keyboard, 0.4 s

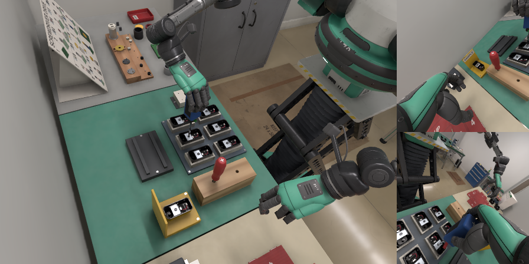R 56 590 547, 9 99 -8, 76 -12 -64, 35, tips 23 21 124, 21 72 125, 3 70 125, -12 65 121, -27 67 109. L 256 580 234, 0 100 3, 98 0 20, 54, tips 15 -12 124, 23 -81 125, 6 -81 126, -10 -40 66, -21 -40 59. Base. Camera 1584, 9 80 59, 99 -11 0

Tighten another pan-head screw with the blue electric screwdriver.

R> a2 r1 w1 q15 x15 thumb -3 0 0 index 0 -1 -1 ring -1 -1 -1
